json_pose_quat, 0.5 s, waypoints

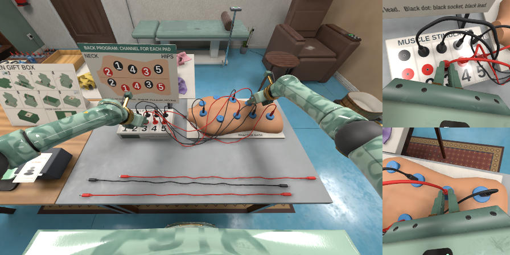R 690 -314 91, 51 25 -82, 44 -90 0, 11. L 567 227 76, 52 -23 -82, -41 -91 0, 10. Base. Head 0 53. Camera 131 0 594, 61 0 -79, 0 -100 0
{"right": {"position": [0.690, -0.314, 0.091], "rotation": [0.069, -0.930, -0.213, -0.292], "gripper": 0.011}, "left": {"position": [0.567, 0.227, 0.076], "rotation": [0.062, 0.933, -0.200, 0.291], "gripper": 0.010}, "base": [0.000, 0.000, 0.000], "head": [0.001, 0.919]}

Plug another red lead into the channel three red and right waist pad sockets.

{"right": {"position": [0.690, -0.314, 0.089], "rotation": [0.070, -0.931, -0.213, -0.287], "gripper": 0.024}, "left": {"rotation": [0.058, 0.934, -0.201, 0.290], "gripper": 0.024}}
